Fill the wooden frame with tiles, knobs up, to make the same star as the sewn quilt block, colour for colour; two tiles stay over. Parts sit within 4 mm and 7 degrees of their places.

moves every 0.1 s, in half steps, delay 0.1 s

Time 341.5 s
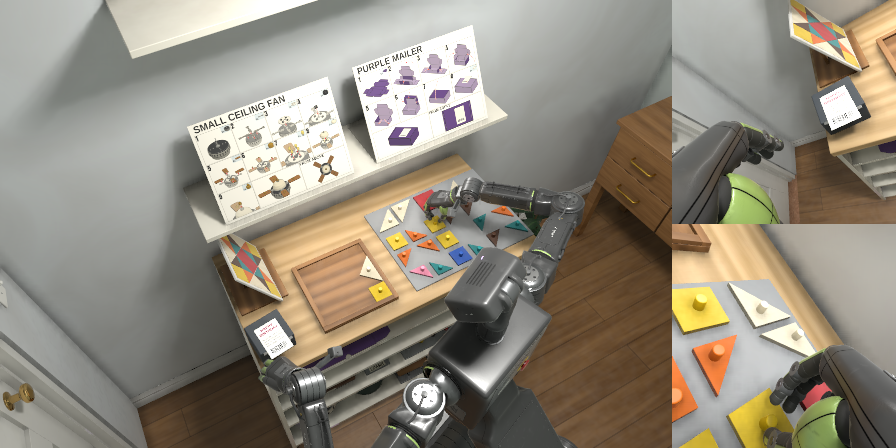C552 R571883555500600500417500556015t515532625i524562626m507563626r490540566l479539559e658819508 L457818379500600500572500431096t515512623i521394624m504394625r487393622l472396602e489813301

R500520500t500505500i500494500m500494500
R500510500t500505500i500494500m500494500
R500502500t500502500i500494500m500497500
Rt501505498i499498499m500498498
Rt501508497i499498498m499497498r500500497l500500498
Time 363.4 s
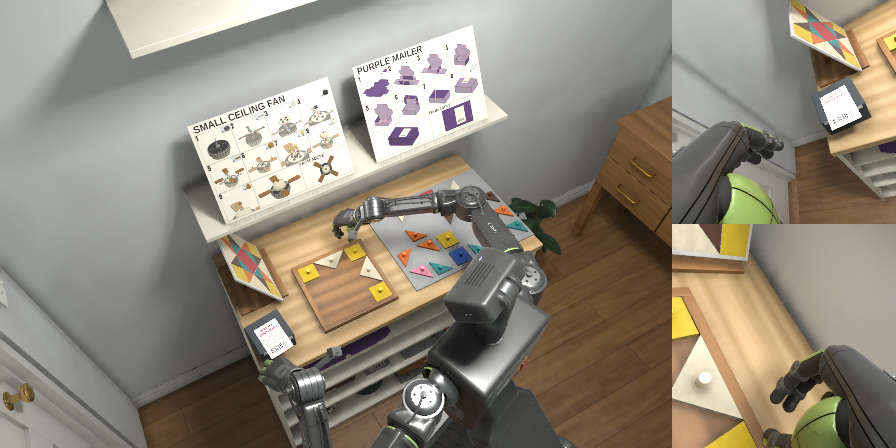C552 R493874533499600501415499553023t515528625i524565626m507566625r490540566l479539559e588819518 L457818379500600500572500431096t515512623i521394624m504394625r487393622l472396602e489813301

R606498586500496500500e592496518
R607502584e588504510 Le496504505
R604500585498498499500e580508504
R601498585500496500500e567504501
R596508579e560504498
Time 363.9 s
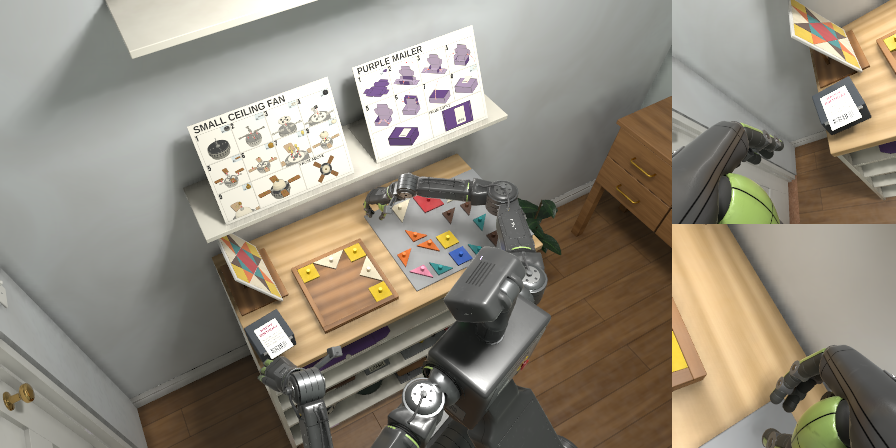C552 R521874557499600500414499551023t515528625i524565626m507566625r490540566l479539559e613819522 L457818379500600500572500431096t515512623i521394624m504394625r487393622l472396602e489812300

R583512569500498500500
R572516557
R556520543
R537524528501498498500
R519516515
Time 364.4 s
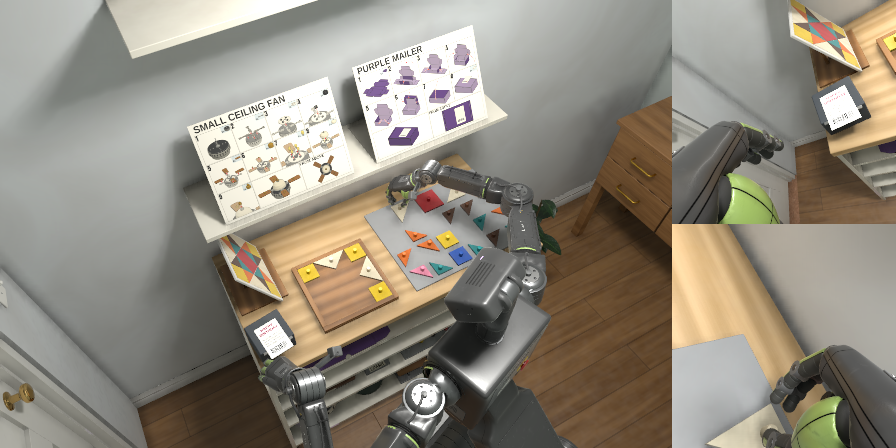C552 R541879573500600500413500549023t515528625i524565626m507566625r490540566l479539559e625823521 L457818379500600500572500431096t515512623i521394624m504394625r487393622l472396602e489813301

R505504504
hold
hold
R501498498
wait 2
R500498497
hold
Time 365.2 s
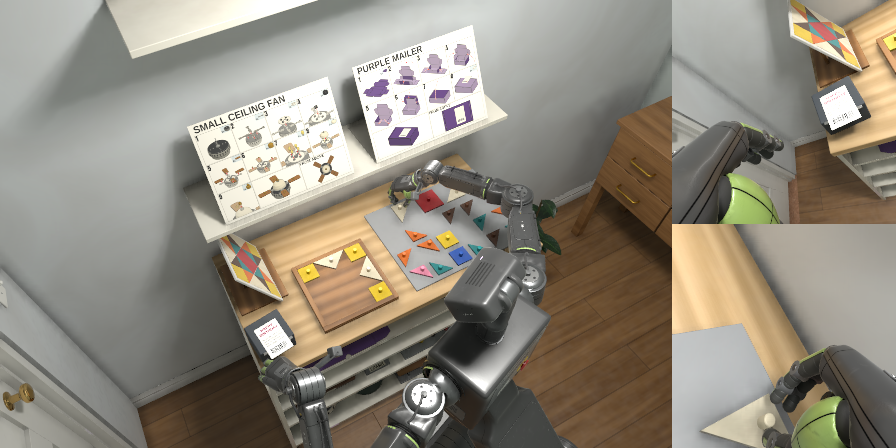C552 R541880574500600500413500549023t515528625i524565626m507566625r490540566l479539559e625823521 L457818379500600500572500431096t515512623i521394624m504394625r487393622l472396602e489813301

hold
hold
R501510498t500505500i500494500m500495500
R501522498
R501524498t500505500i500494500m500495500
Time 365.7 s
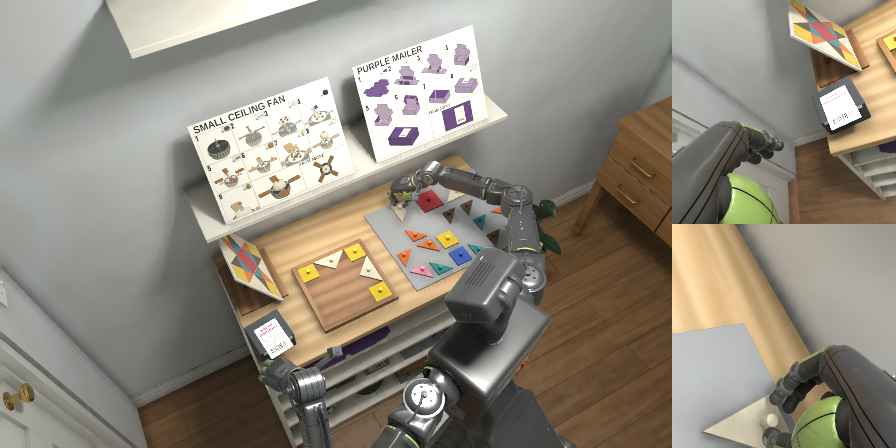C552 R541883573500600500413500549015t515532625i524561626m507562625r490540566l479539559e624824521 L457818379500600500572500431096t515512623i521394624m504394625r487393622l472396602e489813301

R502518501t500505500i500494500m500495500
R503510500t500505500i500494500m500495500
R501502498t500503500i500493500m500495500
Rt500504499i499497499m499499499
Rt500508497i498497498m499498498r500501498l500500498
